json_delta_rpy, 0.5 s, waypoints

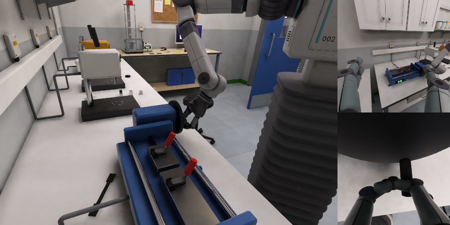R 207 -515 895, 23 -45 -87, -70 -69 17, 0, tips 0 7 131, 12 -20 105, -12 22 149. L 441 96 1350, 38 -92 -7, -93 -38 -4, 126, tips 0 75 145, 12 -74 147, -12 -74 147. Camera 888 -316 1316, -83 -33 -44, -38 92 3

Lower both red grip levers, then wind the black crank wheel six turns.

{"right": {"position": {"x": 62.0, "y": 60.8, "z": 49.5}, "rotation": {"roll": 0.1, "pitch": 0.3, "yaw": -0.2}, "thumb": {"thumb_x": 0.0, "thumb_y": 10.6, "thumb_z": -7.3}, "index": {"index_x": 0.0, "index_y": -2.8, "index_z": 4.2}, "middle": {"middle_x": 0.0, "middle_y": -12.9, "middle_z": -3.3}}, "left": {"position": {"x": 2.4, "y": 1.3, "z": -0.5}, "rotation": {"roll": -0.1, "pitch": 0.0, "yaw": 0.0}}}
